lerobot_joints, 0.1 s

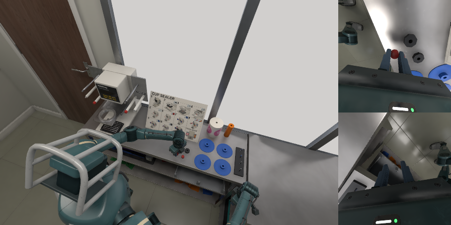R joints 83 52 -91 61 90 -83 -75, 552 -433 44, 0 0 -100, -100 10 0, 32. L joints 66 4 -64 68 58 -101 -36, 519 -5 40, 0 0 -100, 100 -3 0, 20. Torso joints 341. Base. Camera 106 -326 1077, 46 46 -76, 73 -69 3
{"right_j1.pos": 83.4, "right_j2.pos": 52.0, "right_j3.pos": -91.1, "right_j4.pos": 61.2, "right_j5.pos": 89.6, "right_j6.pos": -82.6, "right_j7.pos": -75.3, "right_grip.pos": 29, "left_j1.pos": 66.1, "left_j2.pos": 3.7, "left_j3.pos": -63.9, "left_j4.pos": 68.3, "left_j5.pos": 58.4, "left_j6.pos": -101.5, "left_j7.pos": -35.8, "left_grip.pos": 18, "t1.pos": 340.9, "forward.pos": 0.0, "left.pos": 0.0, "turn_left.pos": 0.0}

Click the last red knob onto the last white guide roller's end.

{"right_j1.pos": 83.6, "right_j2.pos": 52.2, "right_j3.pos": -91.1, "right_j4.pos": 61.7, "right_j5.pos": 89.5, "right_j6.pos": -82.6, "right_j7.pos": -75.0, "right_grip.pos": 29, "left_j1.pos": 66.0, "left_j2.pos": 4.0, "left_j3.pos": -63.9, "left_j4.pos": 68.8, "left_j5.pos": 58.4, "left_j6.pos": -101.5, "left_j7.pos": -35.6, "left_grip.pos": 0, "t1.pos": 340.9, "forward.pos": -9.7, "left.pos": 3.7, "turn_left.pos": 2.3}
